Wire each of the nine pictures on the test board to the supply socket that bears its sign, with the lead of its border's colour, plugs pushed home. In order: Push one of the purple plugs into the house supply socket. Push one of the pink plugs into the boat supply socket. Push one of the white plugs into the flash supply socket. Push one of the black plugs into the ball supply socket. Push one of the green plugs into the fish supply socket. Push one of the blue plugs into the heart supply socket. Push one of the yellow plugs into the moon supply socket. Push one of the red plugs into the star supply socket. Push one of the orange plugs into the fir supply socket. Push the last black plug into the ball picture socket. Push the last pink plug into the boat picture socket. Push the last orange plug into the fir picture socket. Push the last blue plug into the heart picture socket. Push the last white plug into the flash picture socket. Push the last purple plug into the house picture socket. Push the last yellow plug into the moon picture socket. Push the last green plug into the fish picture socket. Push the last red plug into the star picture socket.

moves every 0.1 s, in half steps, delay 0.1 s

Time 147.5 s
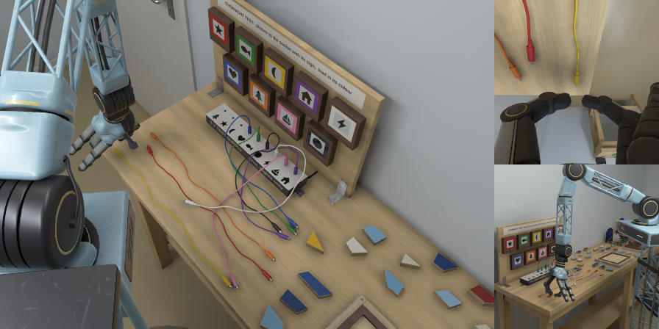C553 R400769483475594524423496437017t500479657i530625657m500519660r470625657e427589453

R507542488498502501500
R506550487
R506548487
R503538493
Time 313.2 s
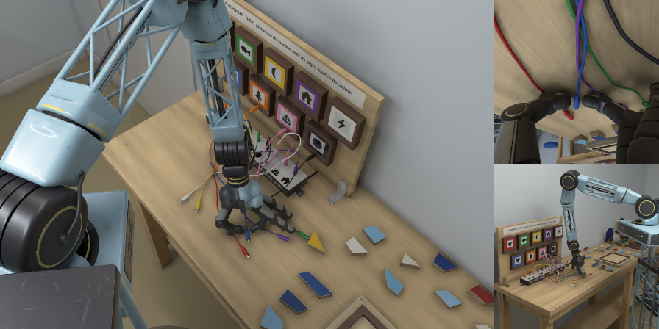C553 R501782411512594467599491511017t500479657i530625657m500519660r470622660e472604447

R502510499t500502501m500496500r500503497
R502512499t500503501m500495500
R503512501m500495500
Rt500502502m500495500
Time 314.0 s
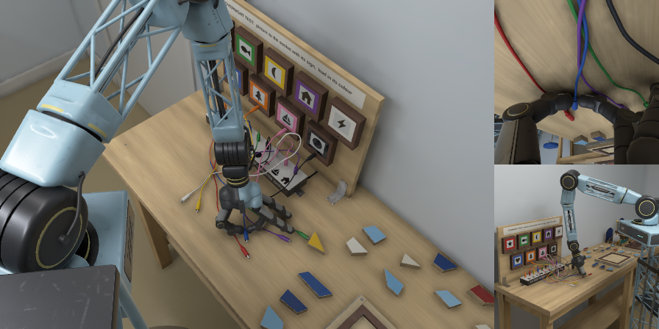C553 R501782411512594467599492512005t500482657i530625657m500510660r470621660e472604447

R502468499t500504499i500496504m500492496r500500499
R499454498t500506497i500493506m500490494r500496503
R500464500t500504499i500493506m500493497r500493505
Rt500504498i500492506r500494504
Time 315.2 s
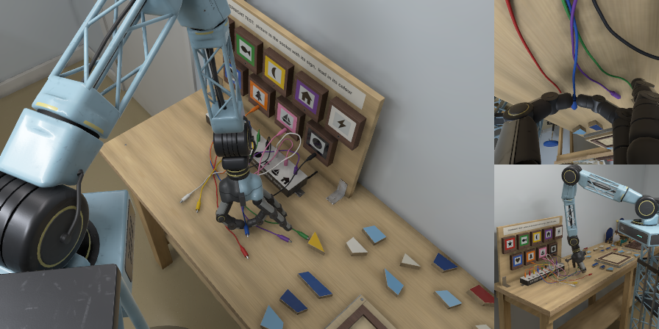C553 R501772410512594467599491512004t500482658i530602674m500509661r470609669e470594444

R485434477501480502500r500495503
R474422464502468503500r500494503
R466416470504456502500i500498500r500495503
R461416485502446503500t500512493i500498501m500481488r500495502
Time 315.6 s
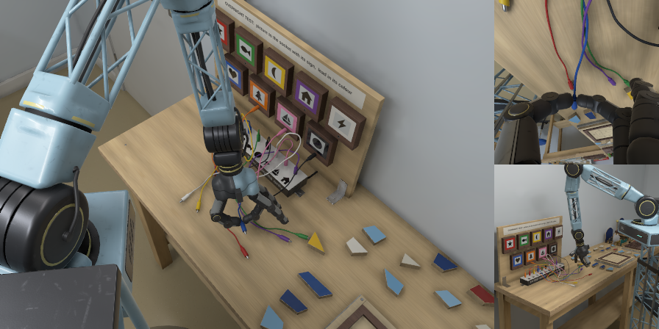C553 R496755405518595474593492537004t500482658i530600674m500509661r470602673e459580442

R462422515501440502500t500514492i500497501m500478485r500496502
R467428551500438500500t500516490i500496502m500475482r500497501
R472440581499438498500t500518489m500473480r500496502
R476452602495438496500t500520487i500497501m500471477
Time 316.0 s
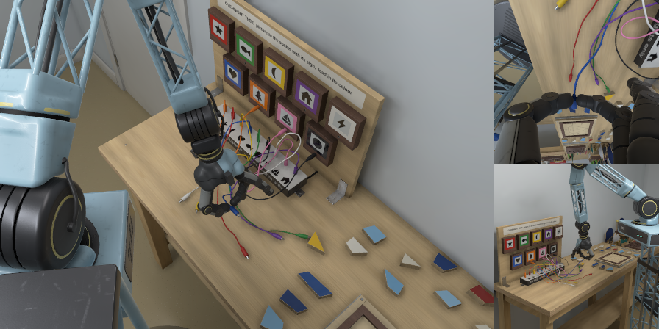C553 R490742414526595483572492569004t500482659i530597676m500509660r470598675e436567440

R478468615494440494500t500521486m500469476r500497501
R477478625494440494500
R479486627493442493500
R481486628493442490500
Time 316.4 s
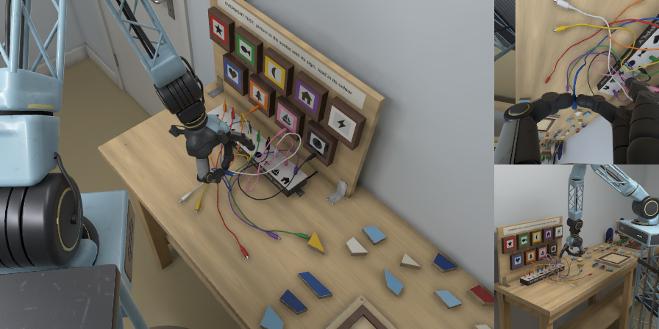C553 R485737438535593492536494593004t500482659i530595676m500509661r470594676e420564439

R481488628492444488500e446510505
R481488628492444488500e462510504
R484488628491446487500e471512507
R486488627488446486500e473516510
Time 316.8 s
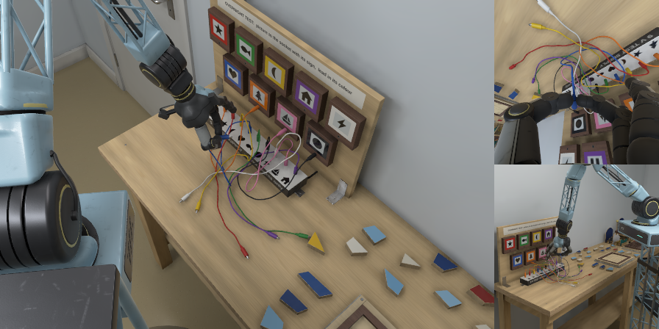C553 R482734468545589503492501600004t500482659i530595676m500509661r470594676e413565440

R482492629487448484500e481522515
R484496628487450484500e488528518
R489502628489454483500e498536523
R495510626489458483500e504544528
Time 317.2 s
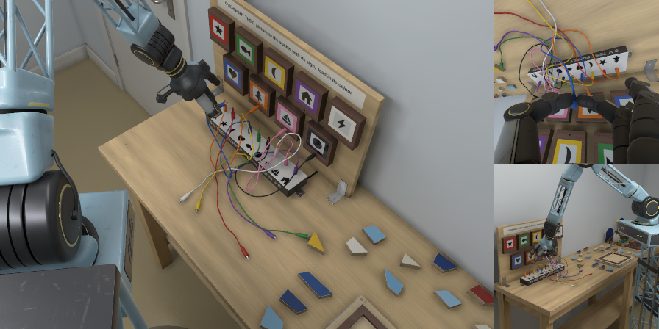C553 R479733491551585510463512592004t500482659i530595676m500509661r470594676e413570443

R499522625491464487500
R505534619491470489500
R507544601493476493500
R507552579494484494500
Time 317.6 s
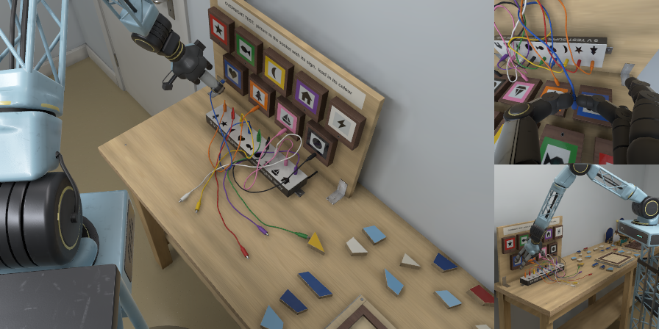C553 R479739516555582515445522580004t500482659i530595676m500509661r470594676e418583450

R505558552496490501500
R503560527494494506500
R506556508490498514500
R504546502484498520500
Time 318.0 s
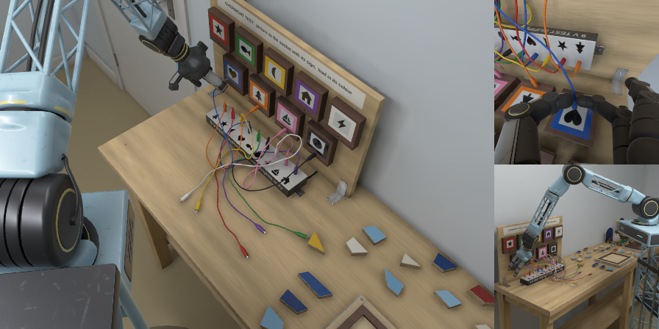C553 R480751523552585513440525576004t500482659i530595676m500509661r470595676e427594455

R504534499484500523500
R502522499486500522500
R499514498489500517500
R499506498493500512500
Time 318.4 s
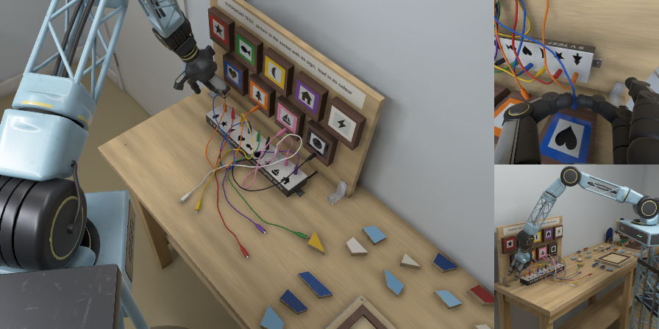C553 R480757523540592503437525573004t500482659i530595676m500509661r470594676e445598454

R500502500t500520486i500499500m500472478r500499500
Rt500516489i500496502m500476483r500496502
Rt500513491i500493503m500481487r500493503
Rt500511493i500496502m500485490r500496502
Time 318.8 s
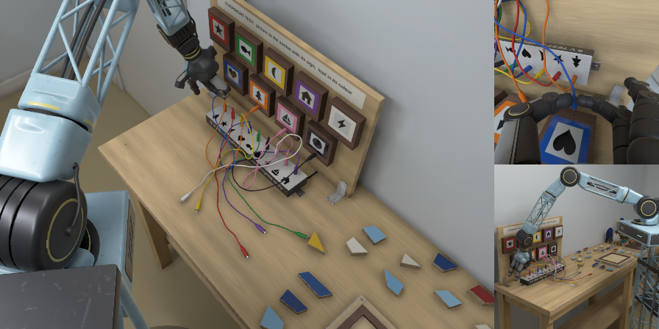C553 R480757523538593502436524573004t500482659i530590678m500509661r470590678e448599454

Ri500501500r500501500
R505500504502502499500i500503499r500504498
R509502511506506498500
R513502513508506497500i500502499
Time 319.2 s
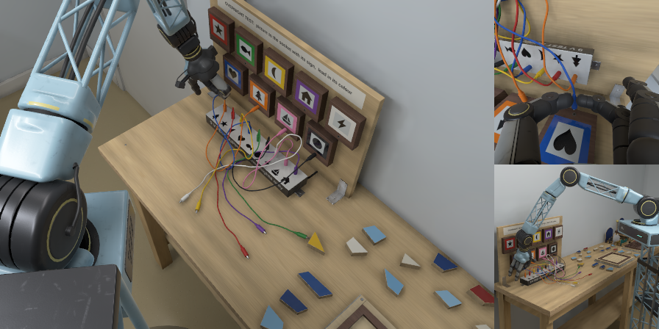C553 R481757524538592503438523575004t500482659i530592678m500509661r470592677e448599454

R515500512
R514500510
R510500508
R507500507
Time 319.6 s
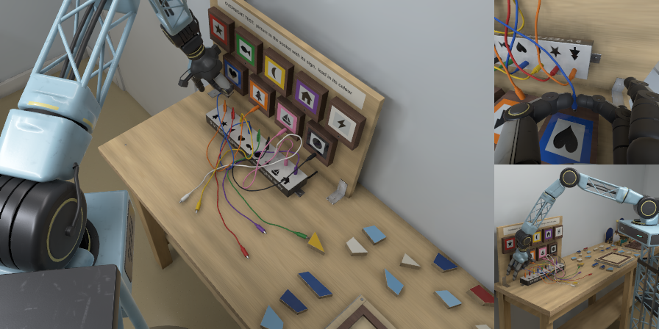C553 R484757526539592504439522576004t500482659i530593677m500509661r470593677e448601454

R507500507
R506500506
R505500504
Rt500513492i500501499m500482488r500502500
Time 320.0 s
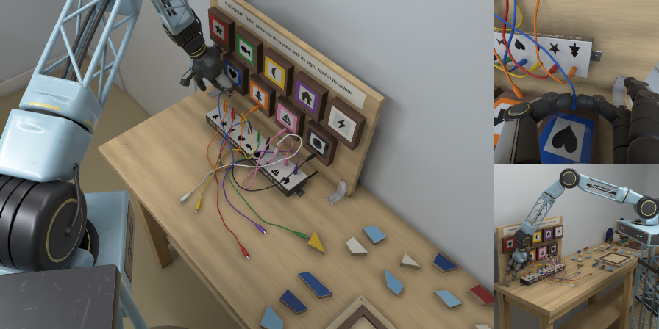C553 R484757527539592504439522576004t500482659i530593677m500509661r470593677e449601454

Rt500515491m500479486
Rt500517489m500475482
R506496506t500519487m500472479
R508494509t500521485m500470476
R512496511
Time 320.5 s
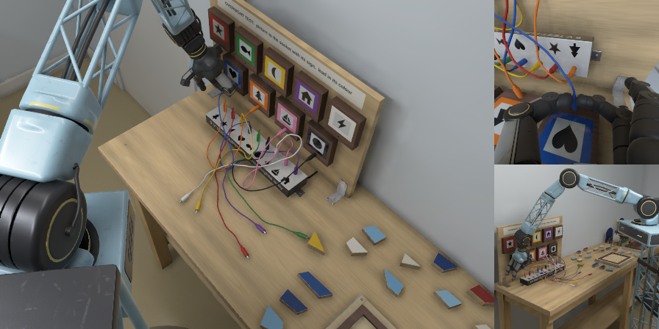C553 R484757527539592504439522576004t500482659i530594676m500509661r470595677e449601454

R516498513
R515500512
R510500508
R508498504
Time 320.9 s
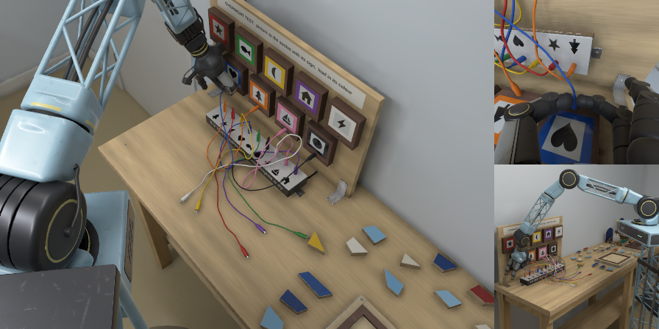C553 R485758528539592504439522576003t500483659i530594676m500509661r470595677e450603454

R503496501
R500496500
hold
hold
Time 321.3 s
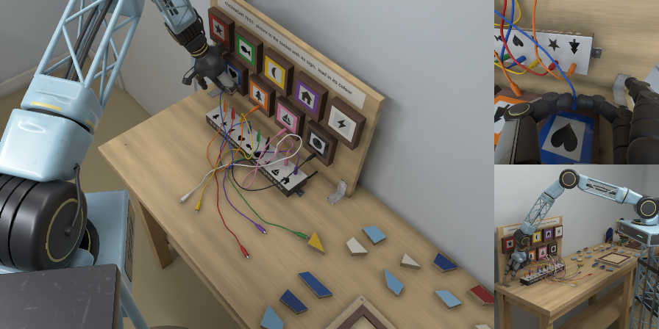C553 R485757528539592504439522576003t500483659i530594676m500509661r470595677e450602454

Rt500515490m500477484
Rt500505497m500493496
Rt500499500m500500501
Rm500501500
Rt500498500
Rm500501499
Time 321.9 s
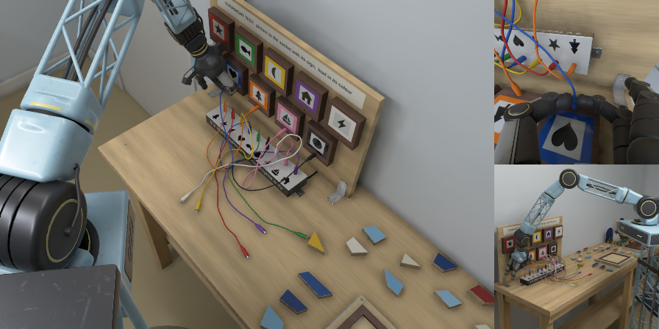C553 R485757528539592505439522576005t500482659i530594676m500510661r470595677e450602454

Rt500496500i500502499m500504500r500502499
Rt500494500i500513494m500510500r500512493
Rt500496499i500520489r500517490
Rt500499499i500519488m500505499r500516490
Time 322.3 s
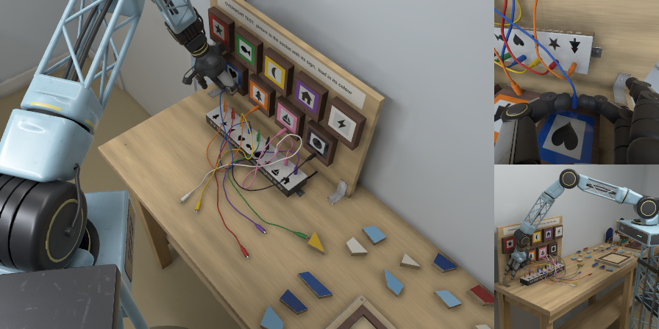C553 R486757528539592505439522576018t500477658i530606671m500518661r470605671e450602454

Rt500502499i500516489r500515489
Rt500502500i500511491r500512491
Ri500507494r500509493
Rr500506496
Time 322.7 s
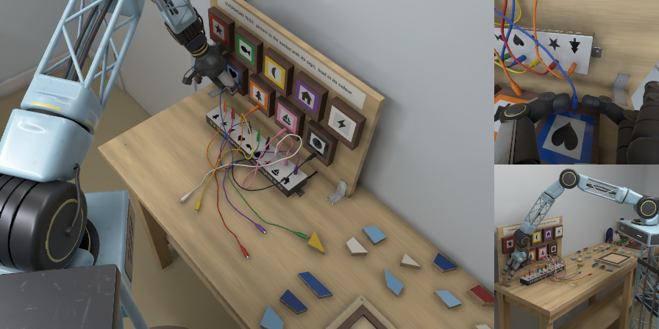C553 R486757528539592505439522576018t500478658i530621660m500519660r470620660e450602454

R499498498i500503497
Ri500503497
R496494498i500503497e503496498
R491488497i500506495e502490496
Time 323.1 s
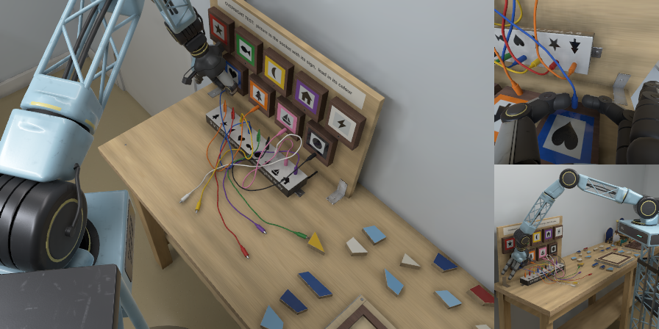C553 R485757528539592505439522576017t500479658i530618663m500519660r470624657e450601454

R484476494i500507494
R472460487500502500500i500505496
R461444480500506500500i500503497r500500499
R448434465502512503500
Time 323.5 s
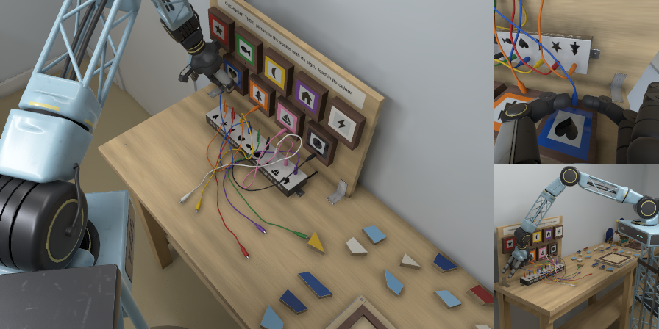C553 R480749526539592504440522577017t500479658i530623658m500519660r470624658e447594452

R440432449505520504500r500501499
R430440431508532509500
R424452418509544511500
R424464407511556512500
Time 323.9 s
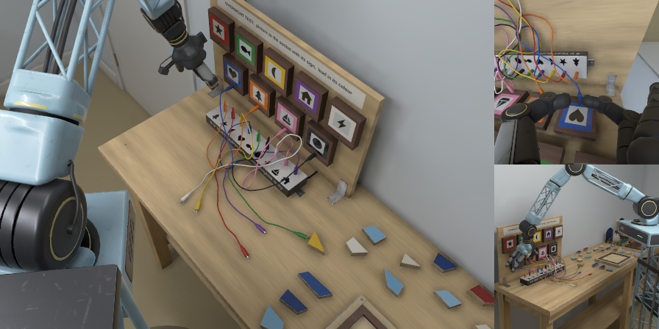C553 R468738515536593503453515587017t500479658i530625657m500519660r470625656e439576445

R425474401512562514500e468436466
R430482402512564514500e473444467
R441488407511566512500e478454471
R456496419508566512500
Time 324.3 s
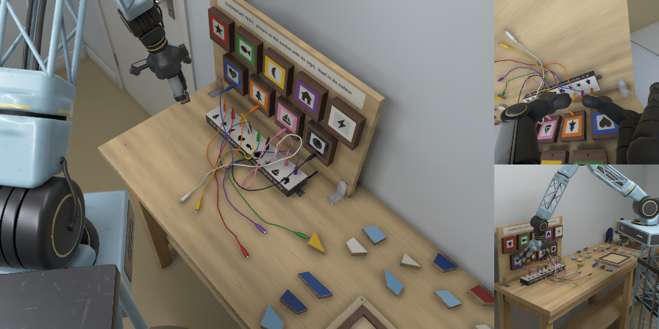C553 R454733495528596498492504600017t500479658i530625657m500519660r470625657e431564439

R472506429506566513500
R489514440505566511500
R500518442504566509500
R502518446503566508500
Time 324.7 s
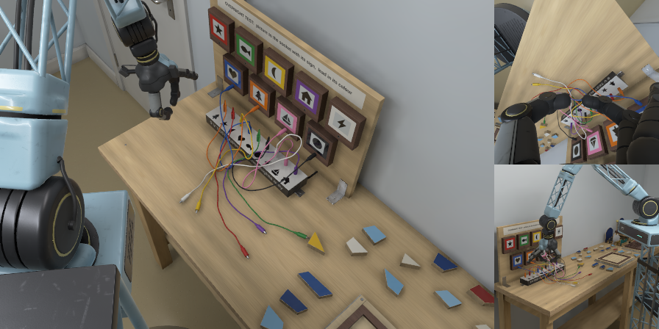C553 R448734481519598493538500592017t500479658i530625657m500519660r470625657e431561436

R502518448501566509500
R503518447500566507500
R503518447499566506500
R502518446498566504500
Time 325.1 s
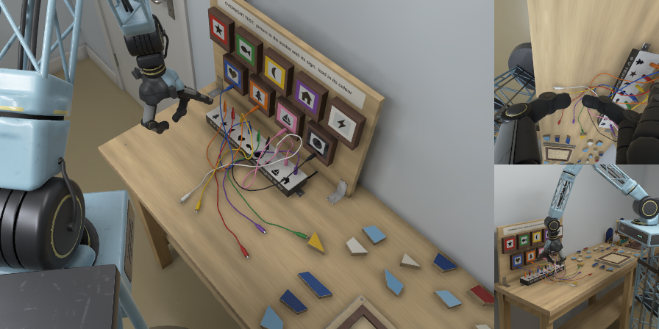C553 R449738468508599487580502560017t500479658i530625657m500519660r470625657e435562436

R502518446495566503500
R503518447493564504500
R502520448492564503500e536510500
R502518448491564501500
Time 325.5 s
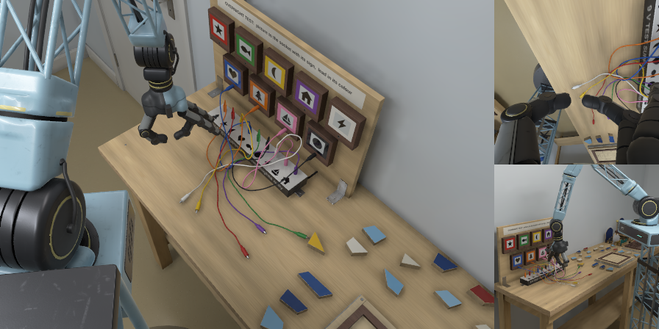C553 R449741459500598482597505523017t500479658i530625657m500519660r470625657e441563436

R501518447490564499500
R503520447488564501500
R506526451487562499500
R510542457484560498500
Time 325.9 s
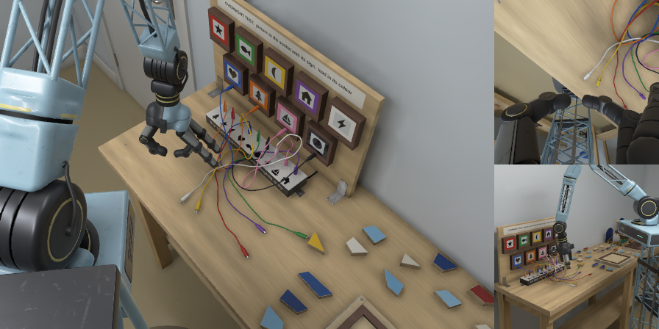C553 R449746446489597476596503471017t500479658i530625657m500519660r470625657e446567438

R515560468486556497500
R520578480487548499500
R524584489489538498500
R520574494492526498500
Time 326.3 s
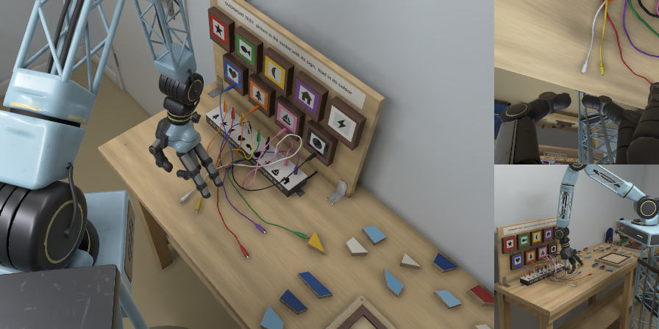C553 R452759442482595473581498442017t500479658i530625657m500519660r470625657e454581445

R512554497496516498500
R506530498499508498500
R504512499
R501502502
